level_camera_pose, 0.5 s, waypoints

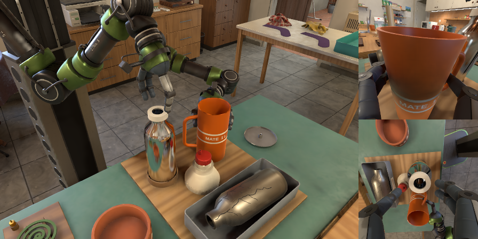R -61 352 571, 1 100 0, -62 1 78, 67, tips 0 -43 146, 12 42 147, -12 42 147. L 105 517 684, -5 19 -98, -100 0 6, 96, tips 0 55 145, 12 -58 146, -12 -58 146. Base. Camera 1520, -1 59 81, 100 1 0
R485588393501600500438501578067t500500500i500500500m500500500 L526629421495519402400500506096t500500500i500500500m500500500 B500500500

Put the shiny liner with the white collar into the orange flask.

R484595393500600500438500578068 L526629421495519402400500505081t500473499i500524500m500524500
